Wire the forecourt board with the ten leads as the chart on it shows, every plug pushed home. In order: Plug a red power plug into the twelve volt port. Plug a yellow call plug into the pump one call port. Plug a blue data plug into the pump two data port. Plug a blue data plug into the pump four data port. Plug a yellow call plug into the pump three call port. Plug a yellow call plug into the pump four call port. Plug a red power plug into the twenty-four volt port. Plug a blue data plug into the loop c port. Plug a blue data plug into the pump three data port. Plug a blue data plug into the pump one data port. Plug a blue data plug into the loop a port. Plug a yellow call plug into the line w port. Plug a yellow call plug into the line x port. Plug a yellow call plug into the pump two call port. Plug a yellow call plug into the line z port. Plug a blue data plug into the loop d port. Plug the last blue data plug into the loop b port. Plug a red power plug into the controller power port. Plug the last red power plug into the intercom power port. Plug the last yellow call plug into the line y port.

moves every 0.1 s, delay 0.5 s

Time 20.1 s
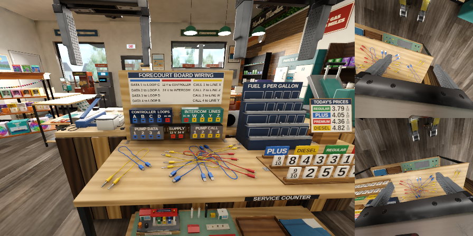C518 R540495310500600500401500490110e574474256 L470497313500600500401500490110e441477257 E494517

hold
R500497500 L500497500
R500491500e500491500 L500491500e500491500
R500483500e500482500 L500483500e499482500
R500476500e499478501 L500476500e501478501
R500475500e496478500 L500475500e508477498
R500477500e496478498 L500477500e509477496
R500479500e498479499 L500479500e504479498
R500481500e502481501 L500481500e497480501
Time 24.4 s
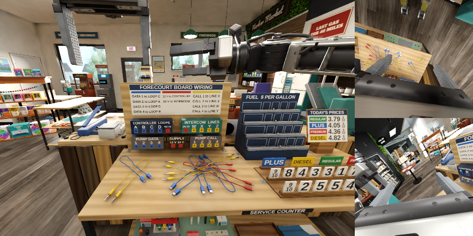C518 R500493345404504528528533590110e601502276 L470497313500600500401500490110e441477257 E494517

R542553513455524532500
R540557505458524530500
R538558497462524527500
R536557491465525524500
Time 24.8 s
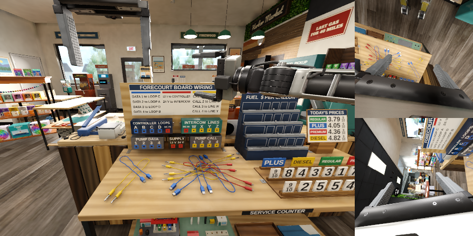C518 R516503363425494566507598517110e608513276 L470497313500600500401500490110e441477257 E494517

R533553485468525521500
R530550480471524519500
R528545477474522516500
R525540476477521513500
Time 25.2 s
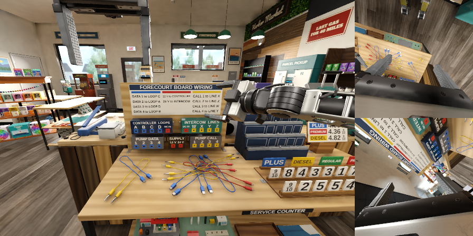C518 R532522369448513585461585463110e614522274 L470497313500600500401500490110e441477257 E494517

R521534475480519510500
R518529476483517508500
R515524479486515506500e504509495
R513519482489512504500
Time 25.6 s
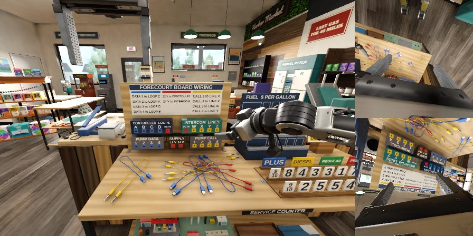C518 R548549363473546584418535455110e619529270 L470497313500600500401500490110e441477257 E494517

R510515485491509503500
R506509490494506502500
R503505494497504501500
hold
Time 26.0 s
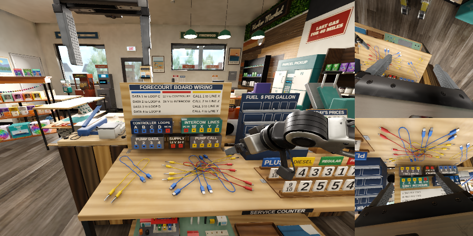C518 R557563353485565574405510472110e621532266 L470497313500600500401500490110e441477257 E494517

R500500500499500500500
hold
R500500500
hold
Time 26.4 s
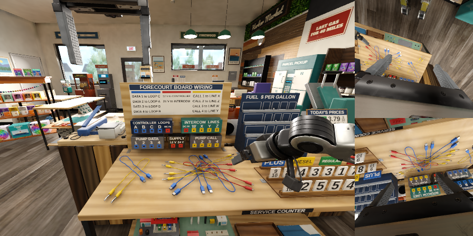C518 R562571346492575565401501488110e622534264 L470496313500600500401500490110e441477257 E494517

R500500500 L501501501500500499500
L504504503500499498500
L507508505499499495500
L511511507498498492500
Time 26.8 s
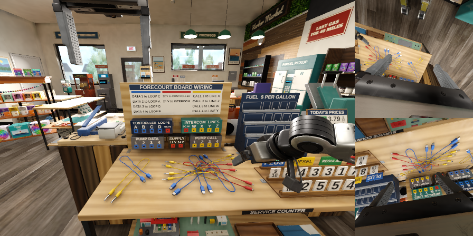C518 R563572345493577564401500490110e622534265 L470497313500600500401500490110e441477257 E494517

L515513510498496489500
L521516511497495486500e488507512
L526517511496494484500e485510515
L529517510494492481500e483512516
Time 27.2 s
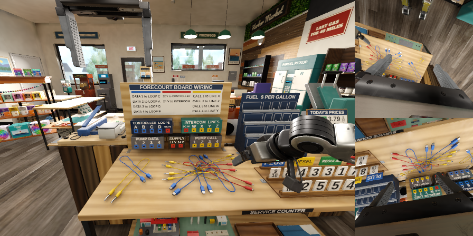C518 R563572345493577564401500490110e622534265 L471497314502600500401502489110e441477258 E494517

L532516509491490478500e482515517
L535512508488488476500e481517518
L536507507485485474500e479520518
L536502506481483472500e476523518
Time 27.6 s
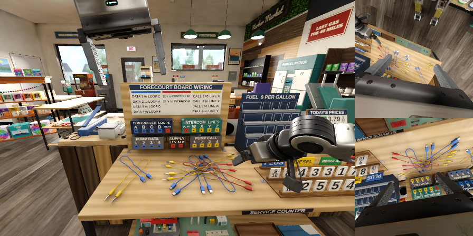C518 R563572345493577564401500490110e622534265 L478503318518598497403517484110e437479262 E494517

L534495506477482470500e475527518
L529487508472480469500e474529517
L522480510467479469500e473532515
L513475514462479469500e473535513
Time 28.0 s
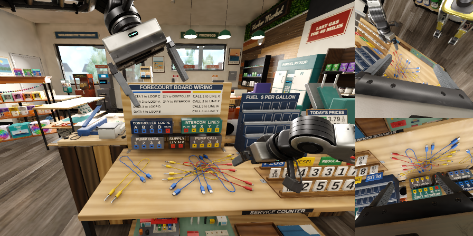C518 R563572345493577564401500490110e622535264 L494510322553584489419545462110e430486269 E494517

L503472519457480469500e473538511
L491471525453481468500e472540507
L479473530450482468500e472541504
L468479535448484468500e473541500
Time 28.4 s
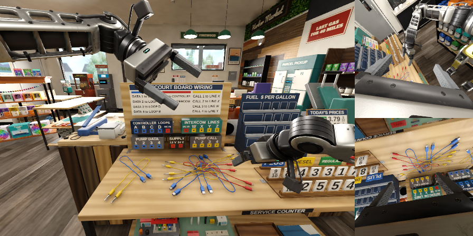C518 R563572345493577564401500490110e622535264 L507507325587547484459551425110e419497277 E494517

L459488538446486468500e474542496
L451499539445489468500e474542491
L444509538445490467500e475539487
L441521535446491467500e476538483
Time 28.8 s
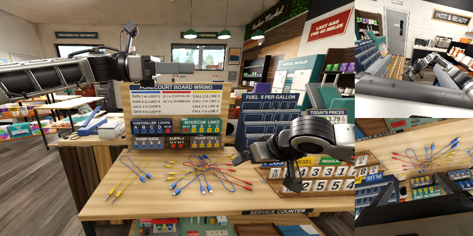C518 R563572345493577564401500490110e622534264 L507495334600495499499499400110e408513281 E494517

L441532529447491467500
L442541522449491467500
L444548513451491468500e482530476
L447554505454490469500e482525472
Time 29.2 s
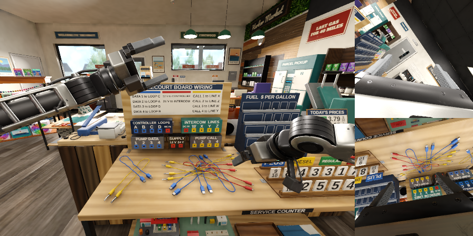C518 R563572345493577564401500490110e622534264 L488491351585464538497425434110e396530279 E494517

L452557496456489471500e483520470
L457558489459488473500e486515472
L458557483462485477500e486513470
L458555478466483482500e489510472
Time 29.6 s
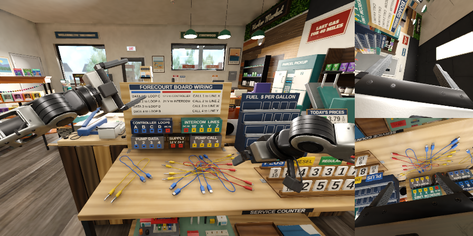C518 R563571345493577564401500490110e622534264 L462506362560473575457410502110e386546271 E494517

L459551474469482486500e490505473
L461546471472482488500e491502474
L465541469475482490500e492500475
L469536468478483493500e494499478
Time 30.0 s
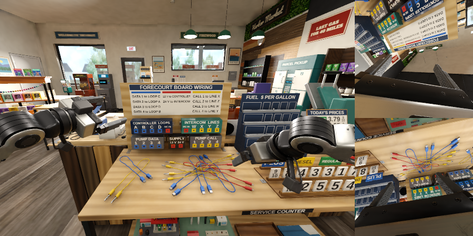C518 R563572345493577564401500490110e622534265 L442531359540507591421451538110e379555258 E494517

L473531468480484495500e495497481
L477526469482485497500e496497485
L480521471485486498500e497496487
L483517473488488498500e498496488
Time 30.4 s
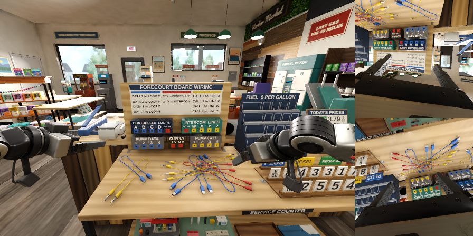C518 R563572345493577564401500490110e622534264 L424553347521542589405486529110e374558246 E494517

L486513477490490499500
L489510481491492500500
L492507486494494500500
L496505491496496500500
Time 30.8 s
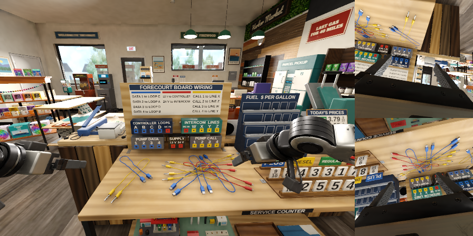C518 R563572345493577564401500490110e622534265 L413566333505565576400499507110e372557237 E494517

L498502496
L499500499499499500500
hold
L500500500
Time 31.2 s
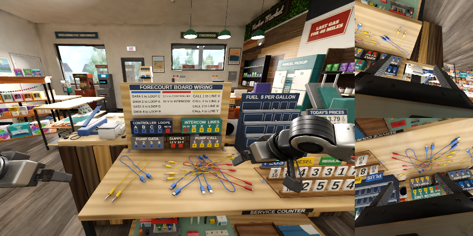C518 R563572345493577564401500490110e622534265 L408570324496574567400500494110e370554232 E494517

hold
B502500500
B511500500
B524500500
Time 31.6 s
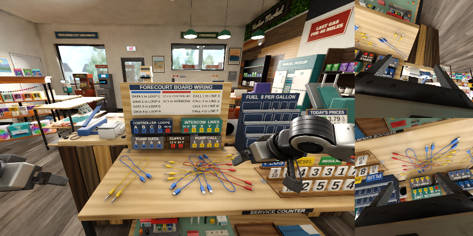C518 R563572345493577564401500490110e622534265 L407572321494577564401500490110e370553231 E494517

B538500500
B549500500
B557500501
B560500501
B560500500
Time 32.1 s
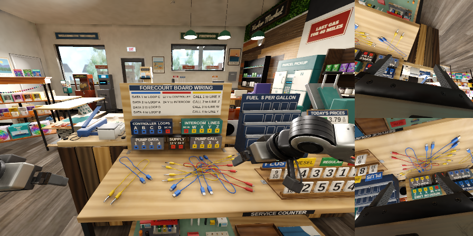C518 R563571345493577564401500490110e622535264 L407571321494576564401500490110e370553230 E494517

B556500500
B549500500
B539500501
B526500500
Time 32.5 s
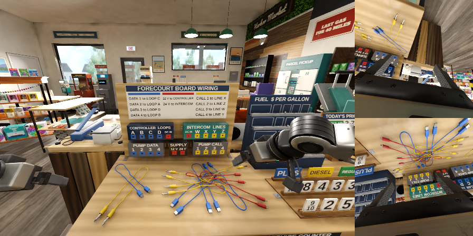C518 R563572345493577564401500490110e622534265 L407572321494577564401500490110e370553231 E494517

B511500500
hold
hold
hold
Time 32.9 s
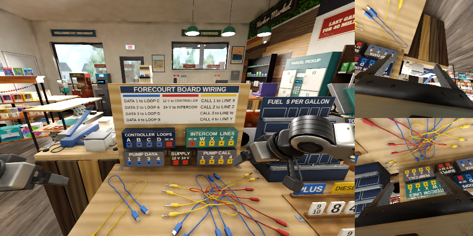C518 R563572345493577564401500490110e623534262 L407572321494577564401500490110e371553228 E494517

hold
hold
hold
E500506
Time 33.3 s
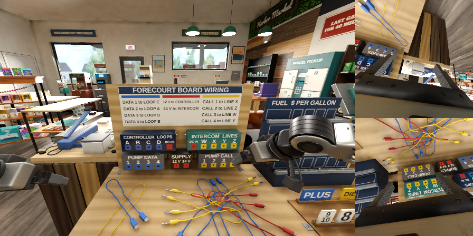C518 R563572345493577564401500490110e622534265 L407572321494577564401500490110e370553231 E494517

E498526
E496556
E494581
E494589
E495574
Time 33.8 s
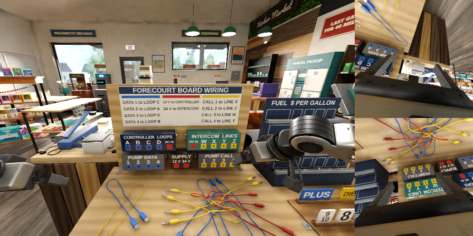C518 R563572345493577564401500490110e622534265 L407572321494577564401500490110e370553231 E494517

hold
hold
hold
hold
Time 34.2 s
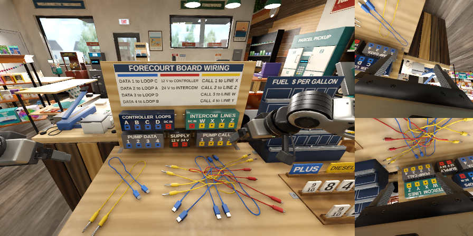C529 R561567346493577564401500489110e622530266 L406567320493577564401500488110e370549229 E493528

hold
hold
hold
hold
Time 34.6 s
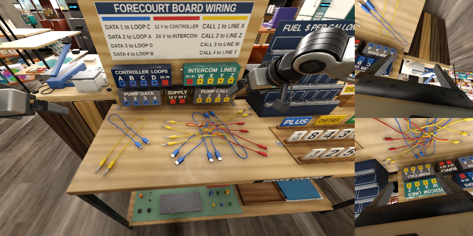C543 R559562348492577564401500487110e621525270 L404562320492577564401500487110e370543229 E492542

R500502500500502500484
R501505501500505500500
R502508501500509500464
R503511502500513500500
R504514502499516500474
R505515503499518500500
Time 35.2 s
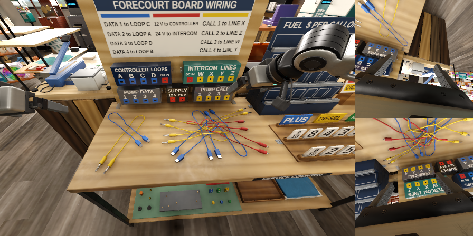C544 R559562348492577564401500487110e621524270 L404562320492577564401500487110e370543229 E492543

R505516503500519500485
R505516502500519500500
R504517502499519500500
R504516503499520500500e485497520
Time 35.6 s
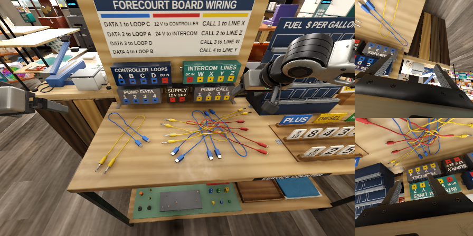C544 R560565349500577564400500500069e620524273 L404562320492577564401500487110e370543229 E492543

R504516503500520500500e485499519
R505516502500519500500e484502518
R505517502499519500497e483502518
R505516502499519501500
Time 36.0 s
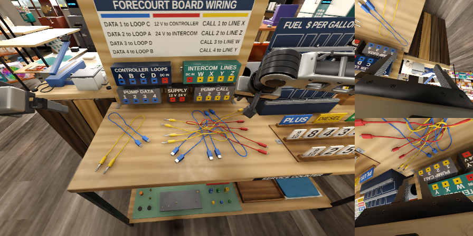C544 R562573350519577560405500531028e615524280 L404562320492577564401500487110e370543229 E492543

R504516502500519501500
R504516502500519500500
R504516502500519500500
R504517502499519501500
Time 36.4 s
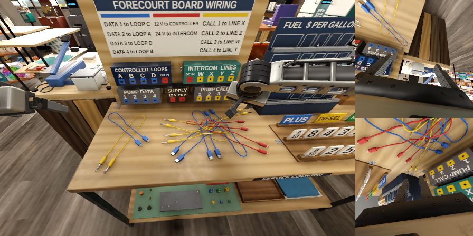C544 R564580351536578551418500558027e608524289 L404562320492577564401500487110e370543229 E492543

R505517502499519501500
R505516502500519500500
R504516502500519500500e485508510
R504516502500519501500e484508510
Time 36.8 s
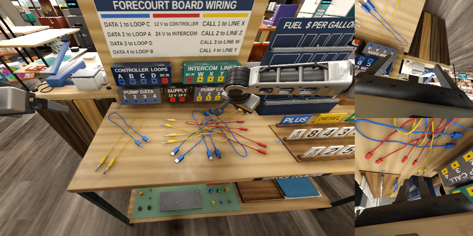C544 R566587352549578538438500579025e601526296 L404562320492577564401500487110e370543229 E492543

R504516502500519501500e485508509
R504516503500518500500
R505516503500518500500
R506515501500516501500
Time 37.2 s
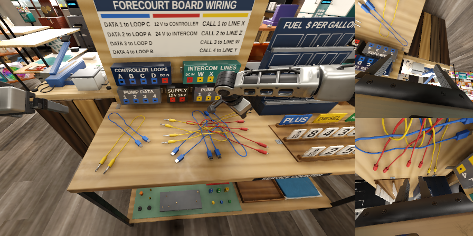C544 R568594353557579522464500593025e595531301 L404562320492577564401500487110e370543229 E492543

R507514500500512501500
R507511500500507500500
R505508501501504500500
R503504501
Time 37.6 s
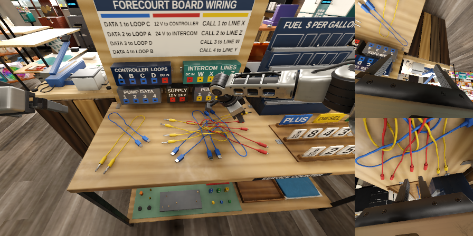C544 R570600354561579507488500599025e588534305 L404562320492577564401500487110e370543229 E492543

R502502500
hold
hold
hold
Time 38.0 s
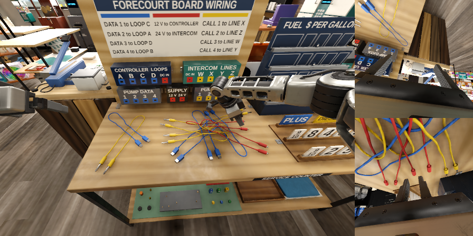C544 R573607354560580495508500600025e585539306 L404562320492577564401500487110e370543229 E492543

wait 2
R501500500
R502501500
R505504500499500499500
R509507500499501498500
R512510500500502497500
R513513499500502497500
